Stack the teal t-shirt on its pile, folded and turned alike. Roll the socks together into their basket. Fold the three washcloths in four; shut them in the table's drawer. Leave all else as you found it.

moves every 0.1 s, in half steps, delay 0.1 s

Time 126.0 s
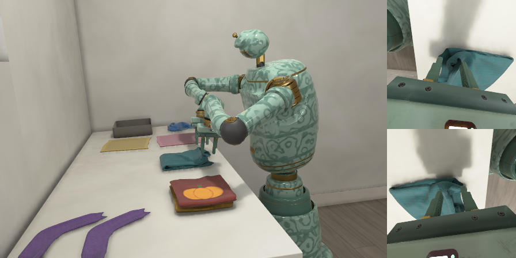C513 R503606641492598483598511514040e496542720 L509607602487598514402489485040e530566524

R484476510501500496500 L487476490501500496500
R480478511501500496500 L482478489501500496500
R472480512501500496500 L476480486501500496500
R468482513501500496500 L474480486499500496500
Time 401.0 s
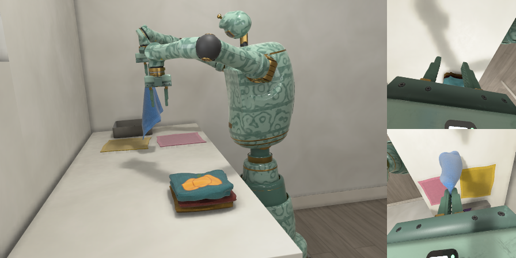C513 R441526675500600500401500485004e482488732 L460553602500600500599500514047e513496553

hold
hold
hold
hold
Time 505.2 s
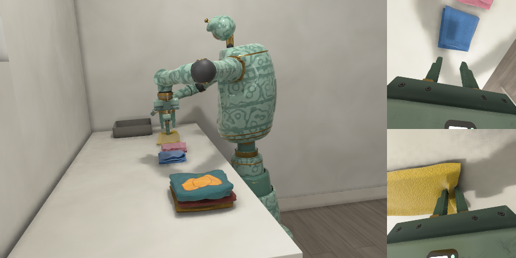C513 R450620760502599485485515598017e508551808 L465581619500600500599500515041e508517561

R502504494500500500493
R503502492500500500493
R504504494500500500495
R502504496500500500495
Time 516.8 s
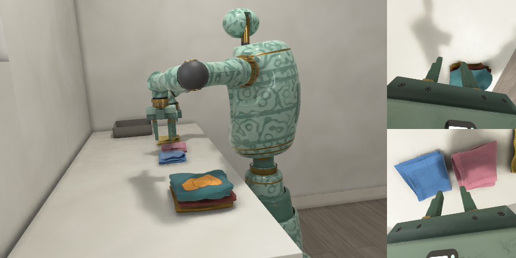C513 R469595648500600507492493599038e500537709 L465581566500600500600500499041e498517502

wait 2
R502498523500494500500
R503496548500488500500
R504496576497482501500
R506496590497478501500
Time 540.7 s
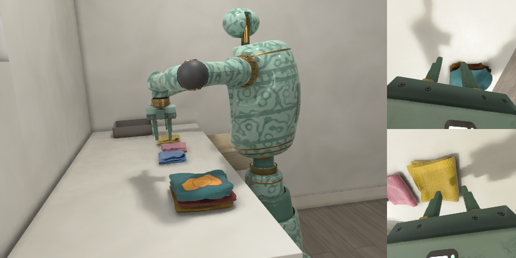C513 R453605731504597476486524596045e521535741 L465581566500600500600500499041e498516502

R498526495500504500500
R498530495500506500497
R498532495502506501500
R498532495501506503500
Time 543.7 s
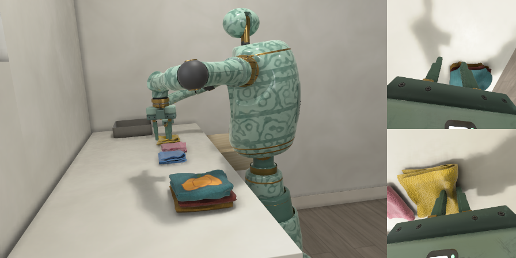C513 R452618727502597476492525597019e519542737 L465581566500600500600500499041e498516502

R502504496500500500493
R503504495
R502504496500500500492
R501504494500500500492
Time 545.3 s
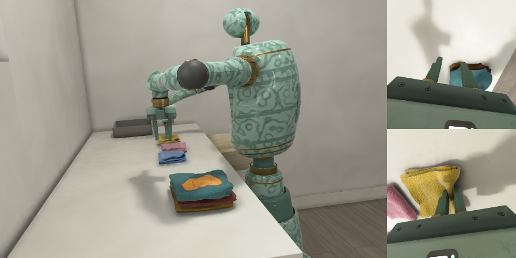C513 R452617725501597476492524597012e520541738 L465581566500600500600500499041e498516502

R505432489513500500500
R507420495513504500500
R513414500513510500500
R521418504514512498500
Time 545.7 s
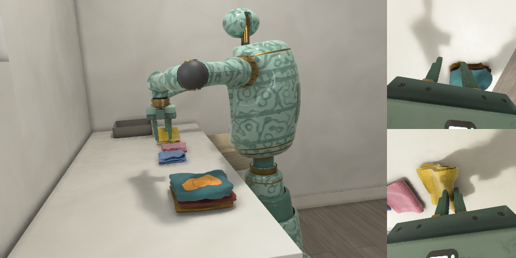C513 R453604723501599485493515599012e522533742 L465581566500600500600500499041e498516502

R526430506514512498500
R530454511512518499500
R534478517507524499500
R539490529504528500500
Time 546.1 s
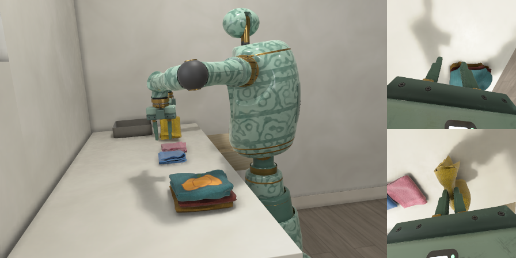C513 R459590724500600494504506600012e527524747 L465581566500600500600500499041e498516502

R545494540503530499500
R550494552503532499500
R554496561503532499500
R558496567503532499500
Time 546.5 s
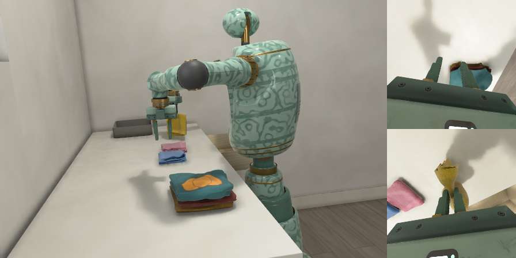C513 R468588732500600497526503597011e537522753 L465581566500600500600500499041e498516502

R559496570503532499500
R559496570503532499500
R560496568504532497500
R560496559504530497500
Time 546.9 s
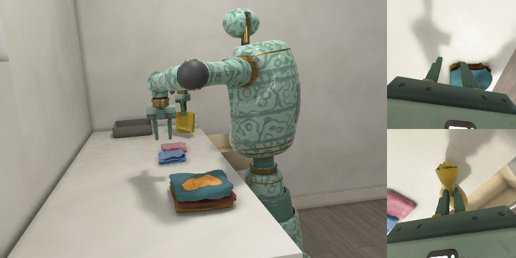C513 R480588747500600499548501588011e551521759 L465581566500600500600500499041e498516502

R558498554503530499500
R561500548502532501500
R564502546502534501500
R567502545500534500500
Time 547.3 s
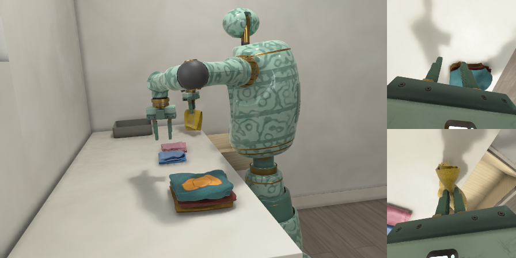C513 R493587759500600500567500575011e564521762 L465581566500600500600500499041e498516502

R570504544501532498500
R571506542501532498500
R570508540500532500500
R566508538500532500500
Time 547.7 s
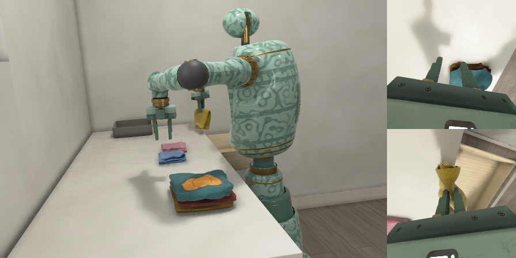C513 R507589769501600500582499557011e578521762 L465581566500600500600500499041e498516502

R559510534500534500500
R548512529502534501500
R540514522503532499500
R529516514501526498500
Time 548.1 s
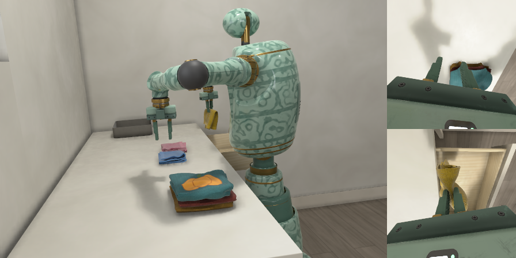C513 R520591776500600500594500535010e589521760 L465581566500600500600500499041e498516502

R518522509500520500500
R513536506500512500500
R509552504502508501500
R507566504502506501500
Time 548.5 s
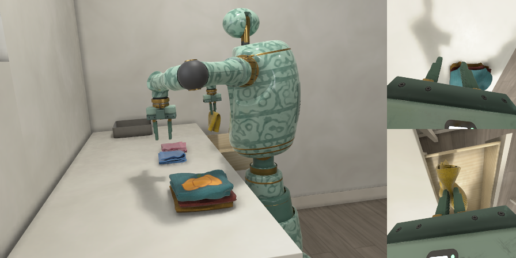C513 R524596779501600500598499521010e591521760 L465581566500600500600500499041e498516502

R509578504500506500500
R508588502
R506590501501504503500
R504574502501504503500
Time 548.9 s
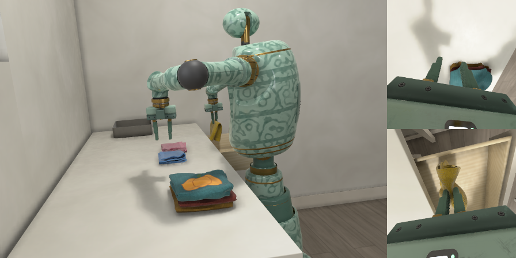C513 R526613779501600500598499518010e585523761 L465581566500600500600500499041e498516502

R502550501
R501526498
hold
hold
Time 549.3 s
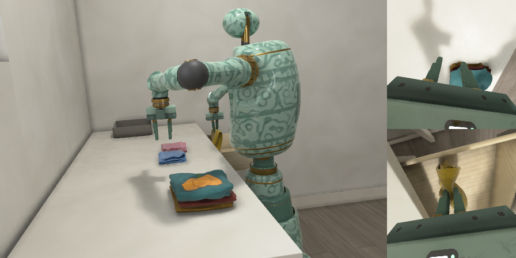C513 R526625780500600500599500516010e580526761 L465581566500600500600500499041e498516502

R502498501500502500500
hold
hold
hold
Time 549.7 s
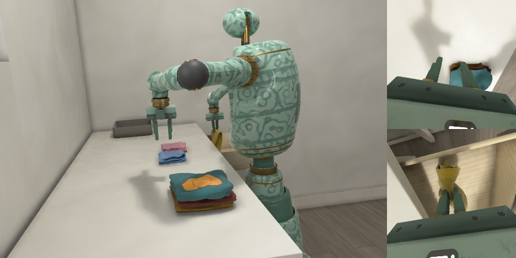C513 R526625780500600500599500516010e580526761 L465581566500600500600500499041e498516502

hold
hold
hold
hold
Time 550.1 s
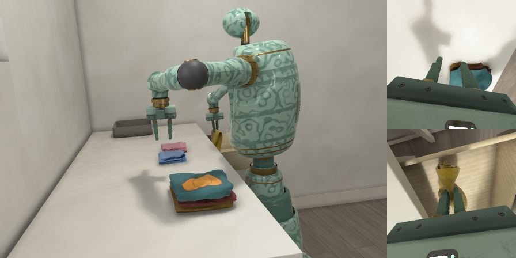C513 R526625780500600500599500516010e580526761 L465581566500600500600500499041e498516502

hold
hold
hold
hold
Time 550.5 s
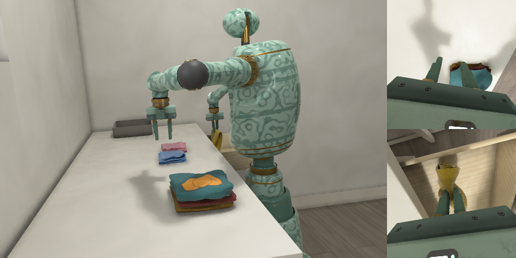C513 R526625780500600500599500516010e580526761 L465581566500600500600500499041e498516502

hold
hold
hold
hold
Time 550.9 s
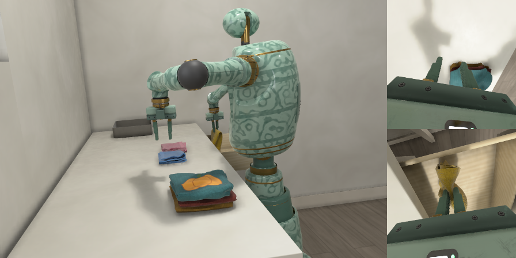C513 R526625780500600500599500516010e580526761 L465581566500600500600500499041e498516502

hold
hold
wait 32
R498504499498502508500
R495510497498502517500
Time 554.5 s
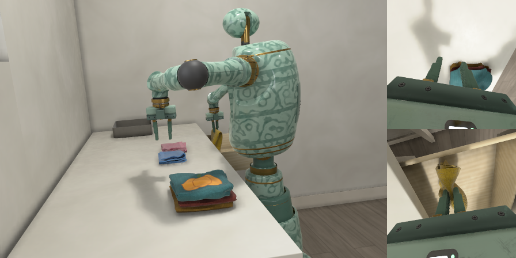C513 R526625780500600500599500516010e580526761 L465581566500600500600500499041e498516502

R496514496495502527500
R492518494493502532500
R491522496493502537500
R490522497493502537500
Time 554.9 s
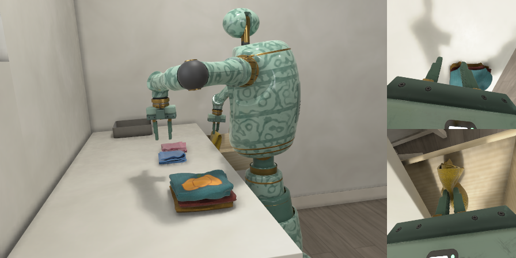C513 R524629779481598497597520514010e583526761 L465581566500600500600500499041e498516502

R494520499495502533500
R498522499495502527500
R503526499498500517500
R510528503500500509500
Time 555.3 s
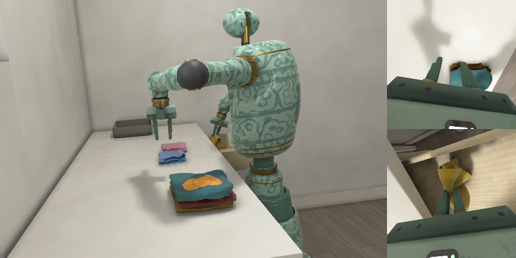C513 R523634779461592494591540512010e584526761 L465581566500600500600500499041e498516502

R515530501500500504500
R520530501500500504500
R518528500
R516526499
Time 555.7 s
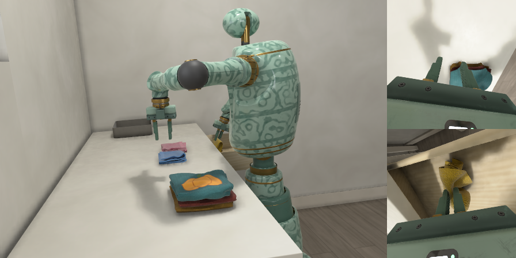C513 R527641780458591494590542512010e582530761 L465581566500600500600500499041e498516502

R515526501500500500500e507524495
R521528502501498494500e507526495
R527528505502498487500e500520496
R525530504503500486500e493518496
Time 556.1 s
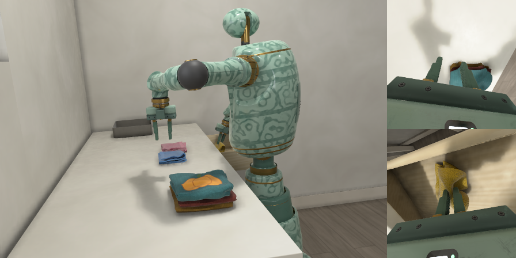C513 R531647780461592495591539513010e582534760 L465581566500600500600500499041e498516502

R523526503502500487500
R520520501501500489500
R513512502
R506506501502500496500
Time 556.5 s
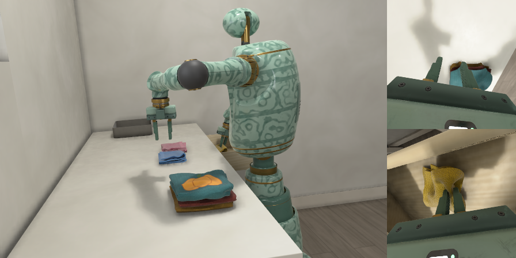C513 R535652781469595495594532513010e581538759 L465581566500600500600500499041e498516502

R502502501501500498500
hold
hold
hold
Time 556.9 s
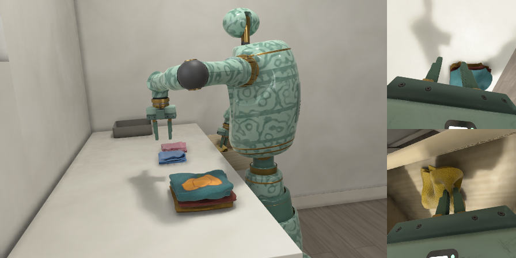C513 R535653781469595496594531513010e581538759 L465581566500600500600500499041e498516502

R503500499
R504502500501500498500
R508504502500500496500
R510506503500500496500
R513508502500500496500
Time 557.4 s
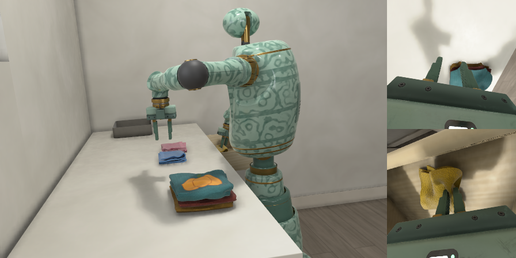C513 R536653781471595496595530513010e580538759 L465581566500600500600500499041e498516502

R513508502500500496500
R513508502500498496500
R511508501502498496500
R511508501502500496500
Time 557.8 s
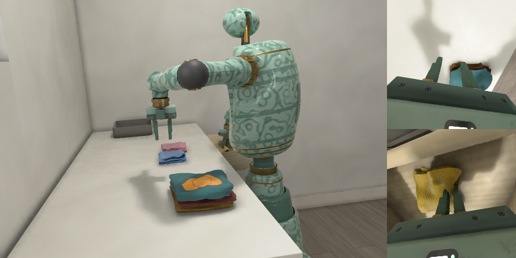C513 R538655781473596495595528514010e580540759 L465581566500600500600500499041e498516502

R510508503500500496500
R510510503500500496500
R510512503
R498498499500500500500
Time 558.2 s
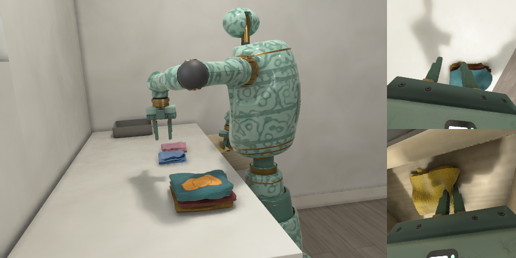C513 R540656781474597496596526514010e580541759 L465581566500600500600500499041e498516502

R496494498
hold
hold
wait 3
R508500502502500496510
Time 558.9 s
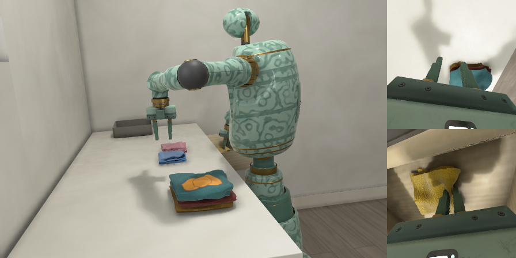C513 R539656781474596496595526514010e580540759 L465581566500600500600500499041e498516502

R516498504503500495534
R521492504
R521486504501498494500
R516474504502496487500
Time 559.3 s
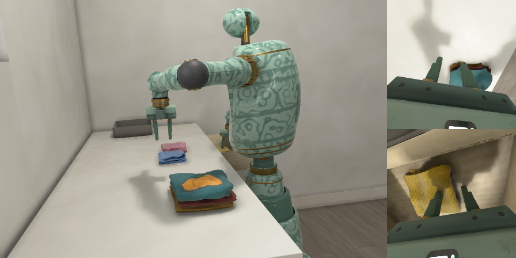C513 R542655782476597497596524514044e581539759 L465581566500600500600500499041e498516502

R510462503504494484500
R506456501504494484500
R504454502505492487500
R500454500503490490500
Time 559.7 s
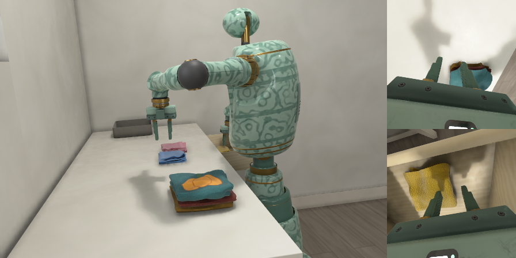C513 R544648782486599498597514518044e582532760 L465581566500600500600500499041e498516502

R496456496502488492500
R490458493502488492500
R488460492502488492500
R487460491501488494500
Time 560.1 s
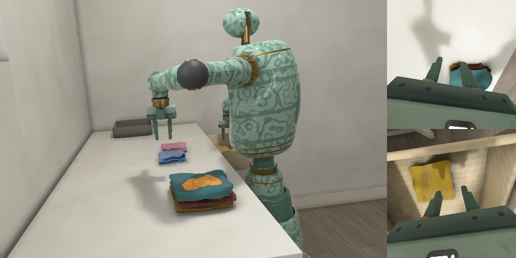C513 R544639781493600499596507527044e586526760 L465581566500600500600500499041e498516502

R484460487501488494500
R480460486501488494500
R479462485502488492500
R481470488501490494500
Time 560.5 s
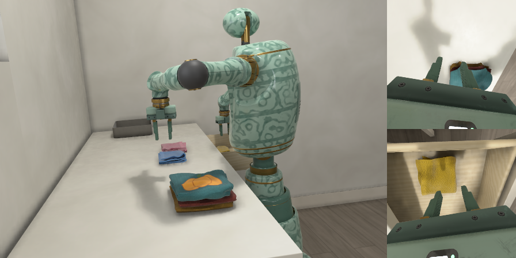C513 R540630779498600500594502535044e588523760 L465581566500600500600500499041e498516502

R487478491500494496500
R494490495
hold
R500500500
